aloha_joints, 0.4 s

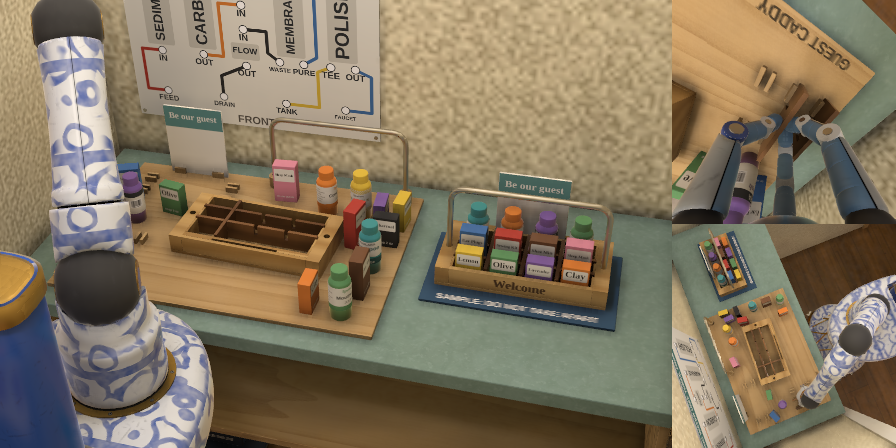R joints -24 33 8 112 -8 35 -53, 431 217 44, 0 0 -100, 0 100 0, 1, tips 0 -10 147, 5 5 145, -6 5 145. Torso joints 536. Base. Camera -830 -599 1091, 78 24 -58, 27 -96 -3
[-0.417, 0.581, 0.139, 1.951, -0.138, 0.619, -0.921, 0.01, 0.000, -0.010, 0.147, 0.005, 0.005, 0.145, -0.006, 0.005, 0.145, 0.536, 0.000, 0.000, 0.000]

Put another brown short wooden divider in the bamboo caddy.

[-0.400, 0.516, 0.144, 1.947, -0.110, 0.682, -0.904, 0.14, 0.000, 0.013, 0.132, -0.016, -0.013, 0.126, 0.016, -0.013, 0.126, 0.536, 0.000, 0.000, 0.000]
